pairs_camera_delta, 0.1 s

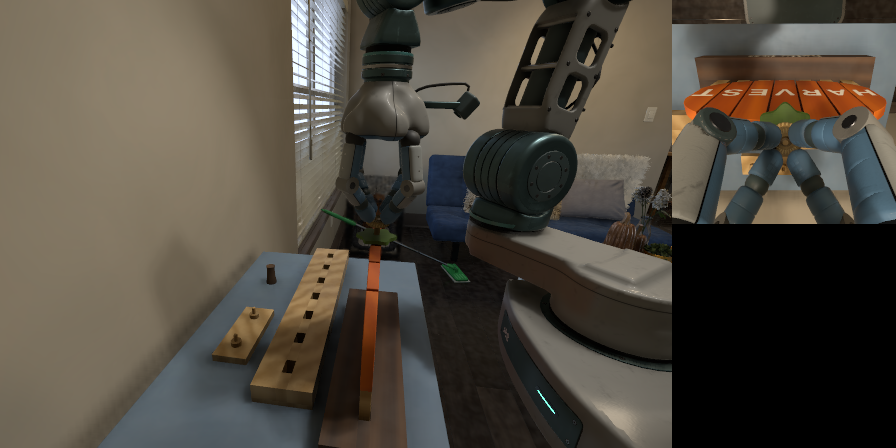R 57 -20 442, -2 94 34, -80 19 -56, 14, tips 0 -16 155, 18 0 156, 0 17 155, -15 0 154. Base. Camera 405, 1 -94 -34

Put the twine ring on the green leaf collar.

position x=+0 y=+5 z=+2 rotation rx=+0.0 ry=+0.0 rz=+0.1 grip=-14 thumb thumb_x=+0 thumb_y=+11 thumb_z=-6 index index_x=-22 index_y=+0 index_z=-13 middle middle_x=+0 middle_y=-20 middle_z=-12 ring ring_x=+18 ring_y=+0 ring_z=-11 | base forward=+0 left=+0 turn_left=+0.0
